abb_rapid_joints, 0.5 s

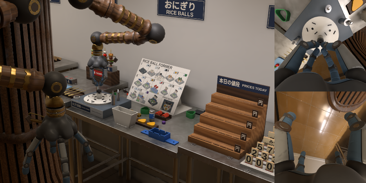R joints 107 84 -126 141 57 -73 2, 301 -444 241, 0 0 -100, 77 64 0, 195, tips 0 -110 179, 109 0 179, 0 109 179, -109 0 179. L joints 34 65 118 124 -54 -83 -6, 1 621 174, 0 0 -100, 94 -33 0, 14, tips 0 16 179, 17 0 179, 0 -17 179, -17 0 179. Torso joints 518. Base. Camera 875 -1433 883, -27 90 -33, 96 29 1
T_ROB_R: MoveAbsJ [106.5,84.3,-126.4,141.1,56.9,-73.1,1.8], vmax, fine, tool0;
T_ROB_R: g_MoveTo 195.4;
T_ROB_R: Set_thumb [0.0,-109.6,178.9];
T_ROB_R: Set_index [109.4,0.0,179.0];
T_ROB_R: Set_middle [0.0,109.4,179.0];
T_ROB_R: Set_ring [-109.4,0.0,179.0];
T_ROB_L: MoveAbsJ [34.5,65.0,118.0,123.9,-53.6,-83.5,-6.2], vmax, fine, tool0;
T_ROB_L: g_MoveTo 13.8;
T_ROB_L: Set_thumb [0.0,16.3,178.6];
T_ROB_L: Set_index [16.9,0.2,178.6];
T_ROB_L: Set_middle [-0.4,-17.1,178.8];
T_ROB_L: Set_ring [-17.0,0.0,178.9];
Set_torso [518.3];
Set_base [0.0,0.0,0.0];

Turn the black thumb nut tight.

T_ROB_L: MoveAbsJ [39.0,72.4,121.3,124.0,-57.2,-76.5,22.9], vmax, fine, tool0;
T_ROB_L: g_MoveTo 14.4;
T_ROB_L: Set_index [16.6,0.2,178.8];
T_ROB_L: Set_middle [-0.4,-16.8,178.7];
T_ROB_L: Set_ring [-16.7,0.0,179.1];
